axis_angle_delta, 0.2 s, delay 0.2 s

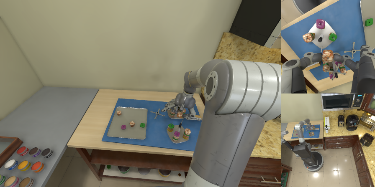R 535 -123 158, 2 5 -100, 58 82 5, 30, tips 0 -28 157, 30 107 171, 0 25 160, -30 106 170. Base. Head -2 39. Camera 26 153 754, 78 -3 -63, -4 -100 0

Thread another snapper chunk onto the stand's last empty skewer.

position: 0.4 -3.5 -0.6; rotation: -0.20 -0.12 -0.97 3.5; gripper: 1.5; thumb: 0.0 0.3 -0.1; index: 0.0 -0.2 0.1; middle: 0.0 -0.5 -0.1; ring: 0.0 -0.5 0.3
base: 0.0 0.0 0.0
